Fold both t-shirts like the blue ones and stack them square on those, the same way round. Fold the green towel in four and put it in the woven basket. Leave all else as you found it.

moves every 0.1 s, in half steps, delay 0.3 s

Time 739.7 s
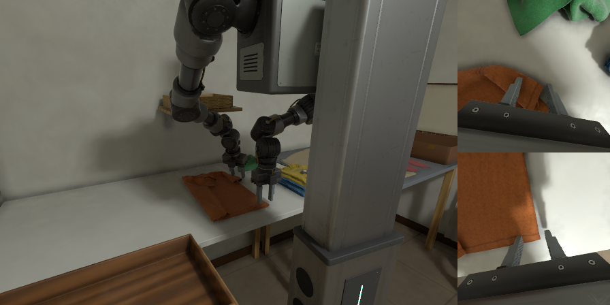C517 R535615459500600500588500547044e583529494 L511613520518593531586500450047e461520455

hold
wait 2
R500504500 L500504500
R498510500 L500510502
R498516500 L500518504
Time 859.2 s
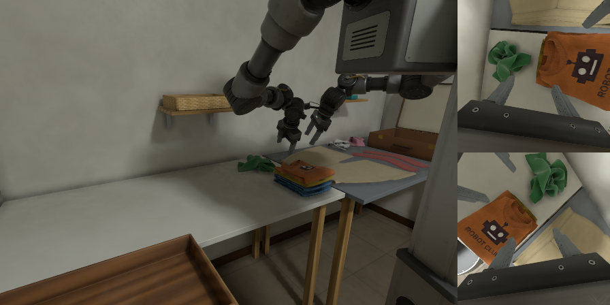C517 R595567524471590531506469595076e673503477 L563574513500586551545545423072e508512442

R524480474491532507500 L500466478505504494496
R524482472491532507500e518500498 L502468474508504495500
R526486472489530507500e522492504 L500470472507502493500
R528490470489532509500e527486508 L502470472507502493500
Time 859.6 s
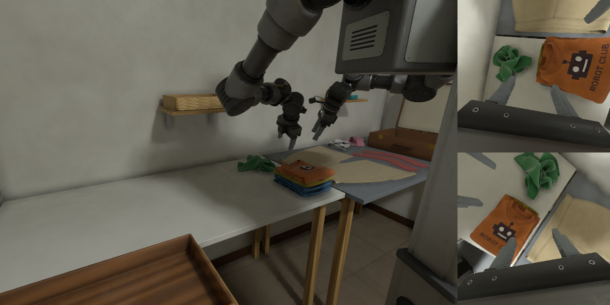C517 R600561519472591531529477593073e676505476 L563567509505584554545547424068e503512438

R528492470489530509500e529486506 L502472472505504494496
R524496474491524507497e522488504 L502478476506504496500
R516498481494518504500e516490503 L500484482
R509502489 L499492490502500498500
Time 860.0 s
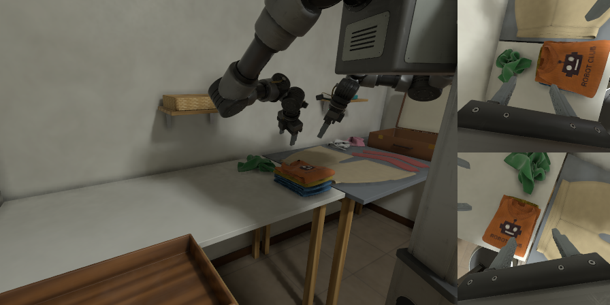C517 R605559513474591531550486585073e682503477 L563561503510580559545549425064e498513434

R502500496498502500500
L500500500500500500500
hold
hold
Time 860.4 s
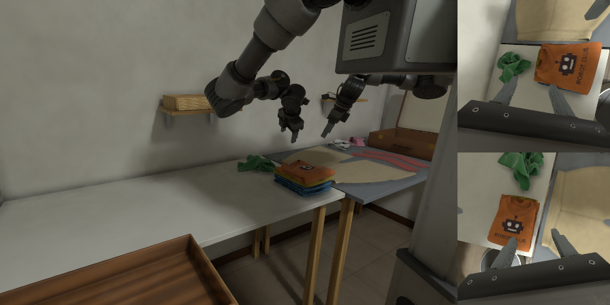C517 R608559510474592530557489581070e684502477 L563559501512579560546549426064e496513433

hold
L500500500
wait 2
B500500503
B501500512
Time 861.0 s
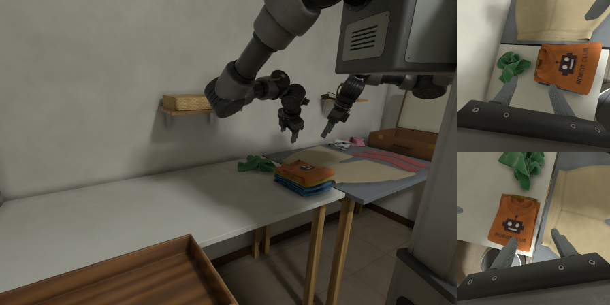C517 R608559510474592530557490581070e684501477 L563559501512579560545549426064e496513433

B503500526
B504500539
R494500501 L494502501 B506500551
B507500561
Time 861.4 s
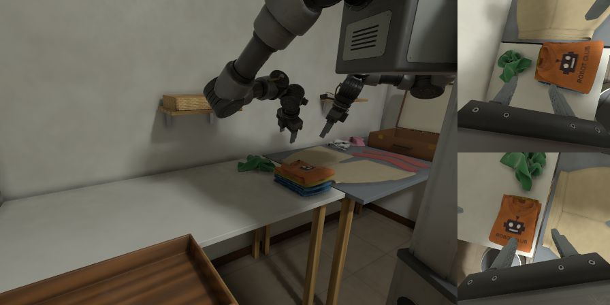C517 R603559511473592529554490583070e681501480 L559559500509579560548550427064e494513429

L496500498 B508500570
B508501575
R500498498 B508501579
B508501579
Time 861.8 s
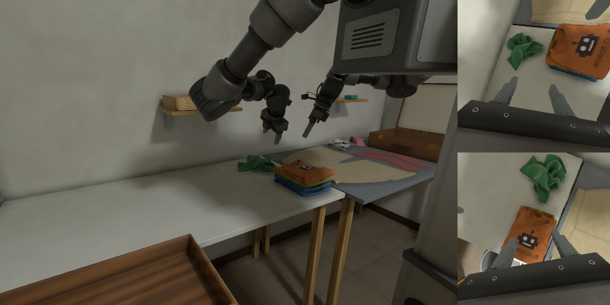C517 R578559510469592524540490591070e660501493 L537559492499579561559549436064e485513412

B508501578
L500500498 B508501573
R500500500 B508501566
B507500557
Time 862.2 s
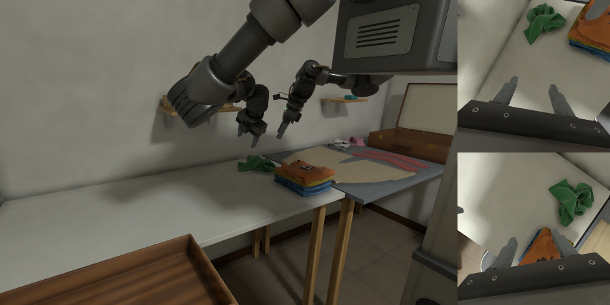C517 R546559503464592516518490598070e630501505 L510559476486579559572549452064e478513385

L502498502 B505500546
B503500535
R504498502 L504498502 B502500522
B503500508
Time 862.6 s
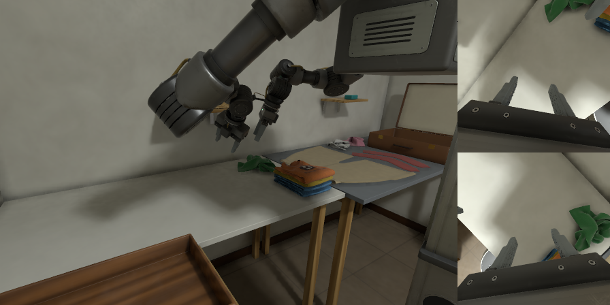C517 R524559493462592510501490599070e606501509 L493559460476579556579549464064e476513366

R504500504 L504500504 B513500501
B527500499
B540500499
B544500499
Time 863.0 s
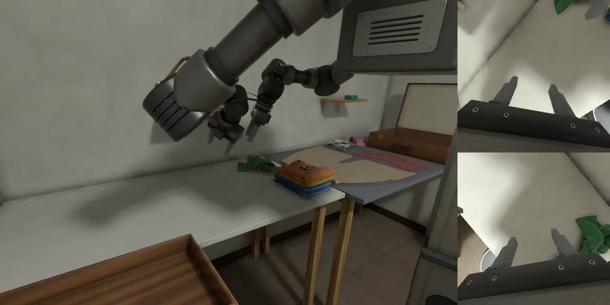C517 R519558491461592509497489599070e600501510 L489558457473579555581550468064e475513362

B538500499
B524500500
B509500496
B503500486
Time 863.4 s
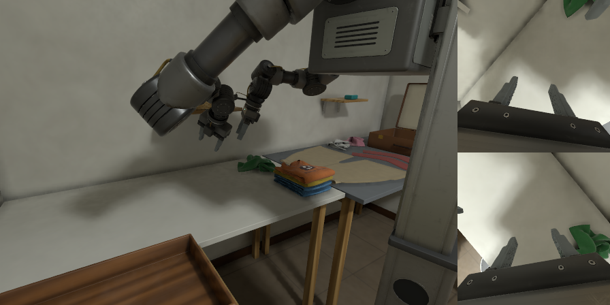C517 R506560504462592508497490599070e588501522 L476560470474580555581549467064e464513374

B504500471
R512494495 B507500455
L497502510 B510499442
R491512517 B513499433
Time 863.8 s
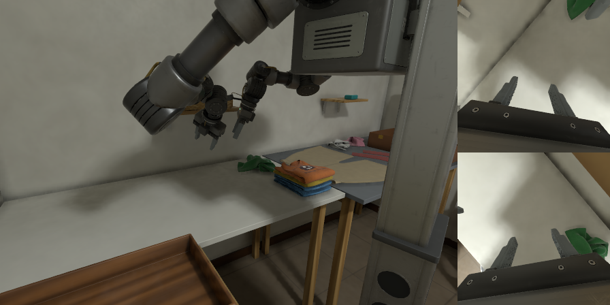C517 R509558508462592510501489599070e591502524 L478559475476579556579550464064e461513381

L493508515 B514499428
R502500500500502500500 B514499426
L509492491 B513499427
B511499434
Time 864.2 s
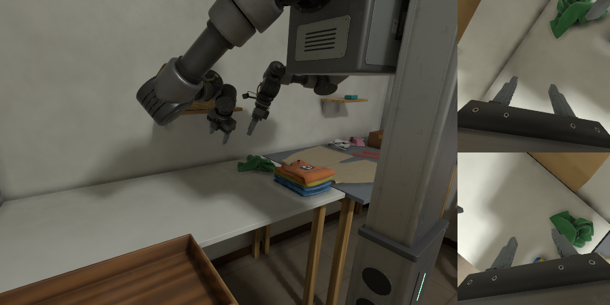C517 R528560526465592516519490598070e612501526 L491560500487580559572549450064e458513409

B510499443
B509499455
L494502501 B506500469
B503500485
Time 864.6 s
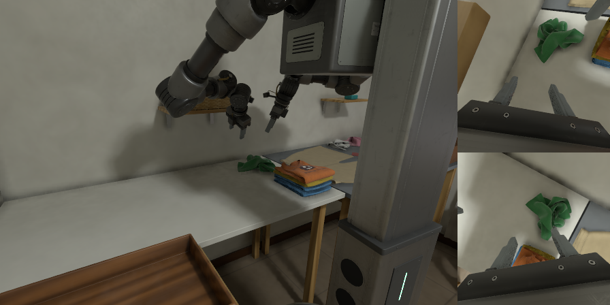C517 R553559538468592524539490592070e634501523 L512559520498579561560550438064e461513439

R497496494 L497496492
hold
R498498498500498500500
hold
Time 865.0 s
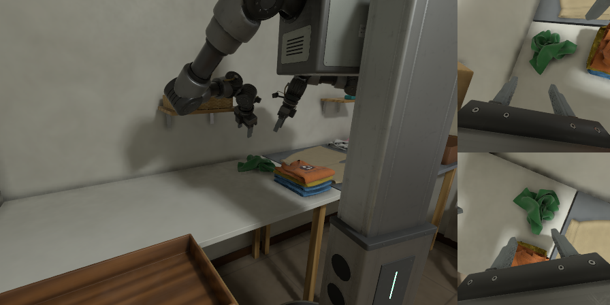C517 R560559542470592525544490589070e641501521 L518559526502579561557549434064e462513447

hold
hold
hold
hold
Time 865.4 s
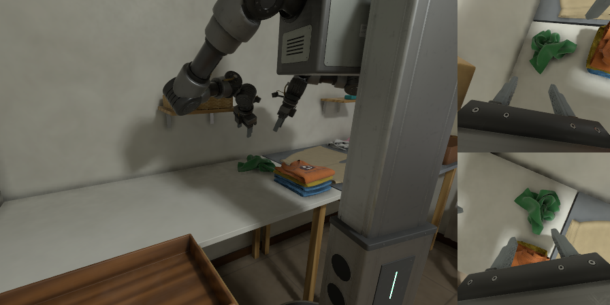C517 R559559542470592525543490590070e640501521 L517559525502579561557549434064e462513447

R498500498
hold
R500502502 L500502502
R502510500e502510500 L500512500e500512500
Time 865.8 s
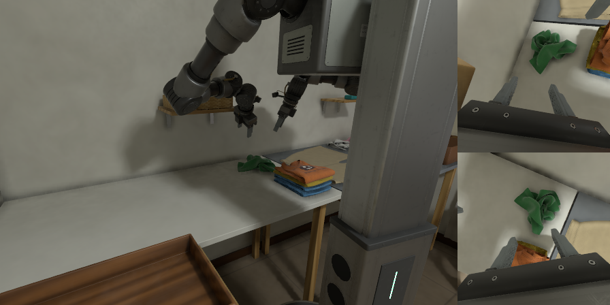C517 R559559542470592525543490590070e640501521 L517559525502579561557550434064e462513447

R502526500e502526500 L500526498e500526500
R500542498e500542500 L500542498e500540498
R500552500e502548498 L500552500e500546496
R500556500e502552496 L500556502e499550494
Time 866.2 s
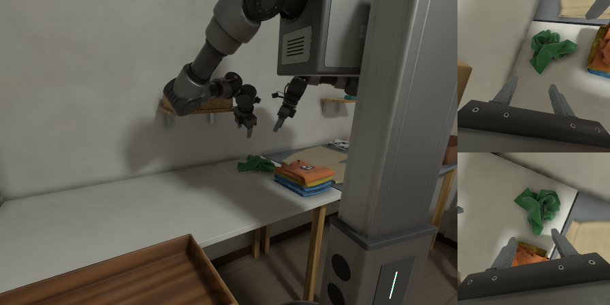C517 R559561542470592525543490590070e641504521 L517562525502579561557549434064e462515447

R500550502e502548498 L500548500e500546496
R500542500e500544500 L500542498e500542498
R500538500e500542502 L500540498e500542500
R500540498e500542500 L500542500e500544500
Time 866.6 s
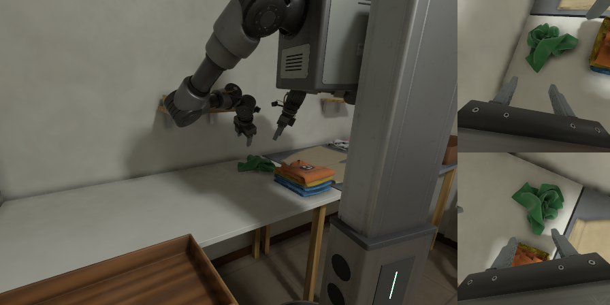C517 R559572542470592525543490590070e641514521 L517572525502579561557549434064e462525446

R500542500e500542500 L500542500e500544502
R500544500e500544500 L500544500e500544500
R500542500e500544500 L500542500e500544502
R500534500e498540504 L500534500e501542506
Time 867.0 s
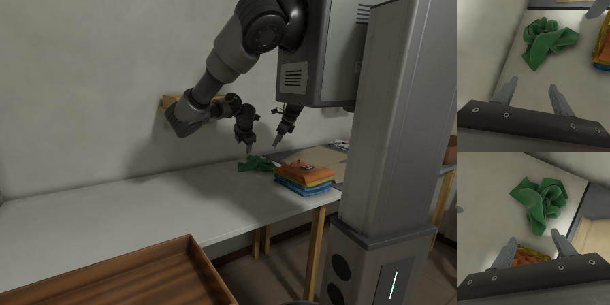C517 R559581542470592525543490590070e641523521 L517581525502579561557549434064e462534446

R500518500e498524504 L502518500e501526508
Le503510506
hold
hold
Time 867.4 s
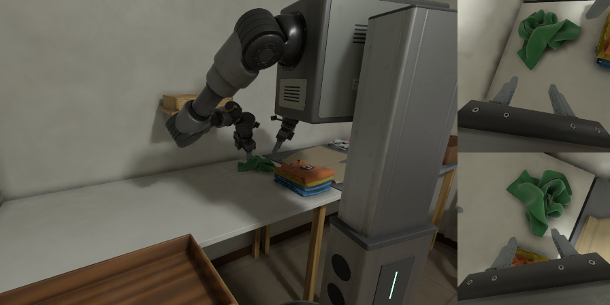C517 R559588542470592525543490590070e641530521 L517588525502579561557549434064e462542447

hold
hold
R500502500496506498500e493486509 L498518502497498494500
R500502500494514497500e485474515 L498538502497494486495
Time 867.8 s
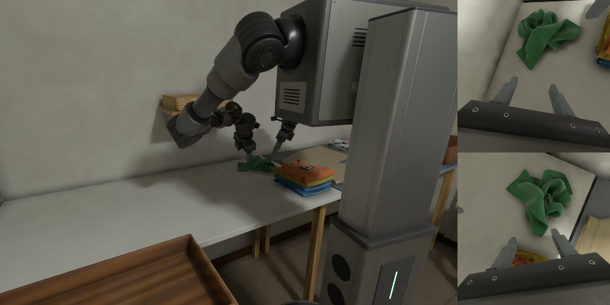C517 R559587542470592525543490590070e640530521 L517588525502579561557550434064e462542447

R500504502490524495500e473468518 L499558506494492478500
R500510504487530491500e465466517 L497566512494490472492
R501514506485530491500e463468515 L496562522495490470500
R501518506485532491500e463470511 L496556526495490468497
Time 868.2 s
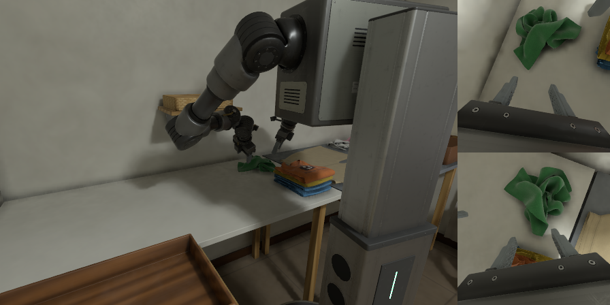C517 R559588542474593524551493586070e638526524 L517594526506581559563543435060e461544444

R503522506483532491500e463474509 L495544537493490468500
R501524508485532491500e460476505 L494534547493488468496
R501528508485532491500e462480503 L493528559493488468500
R499534508485532491500e458482500 L496526567493490470497
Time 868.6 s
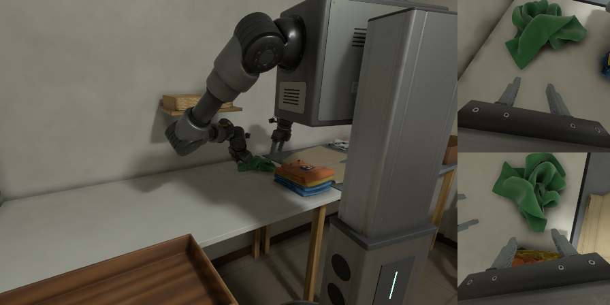C517 R559592543484597518569497573070e630520526 L516606532519580556575525438053e463547441

R501548510485530491500e455488496 L500520570494492476500
R501560512485530493500e453498490 L506516570496494482500
R501558510490524495500 L511510555497496488500
R499546506492518497500 L509506539497496492500
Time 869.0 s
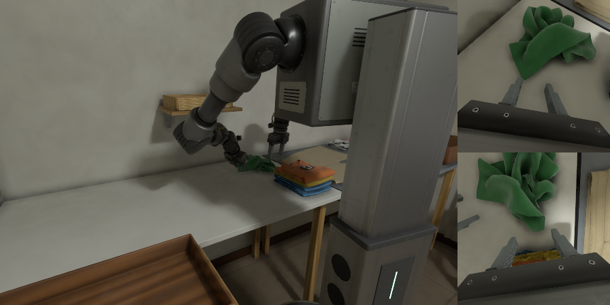C517 R559599545494599510583500556070e621516526 L515611545531578554582506443046e470546450

R498524502 L506502522
hold
L500498500
hold
